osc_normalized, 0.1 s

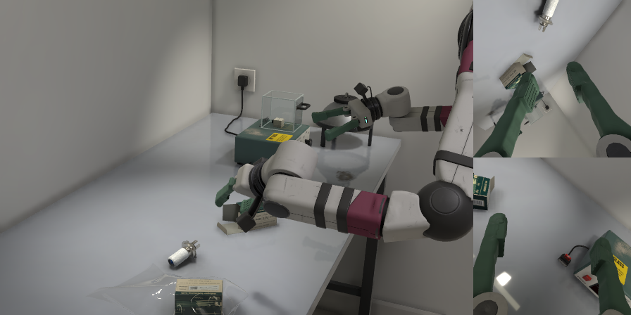R 452 -278 183, 81 49 -32, 55 -83 14, 100. L 471 280 182, 65 -45 -61, 74 52 41, 36. Camera 76 1255 650, 35 -87 -34, -92 -38 3

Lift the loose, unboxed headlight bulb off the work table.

[0.000, 0.000, 0.000, 0.000, 0.000, 0.000, -1.00, 0.056, -0.043, -0.038, 0.085, 0.013, -0.061, 0.27]
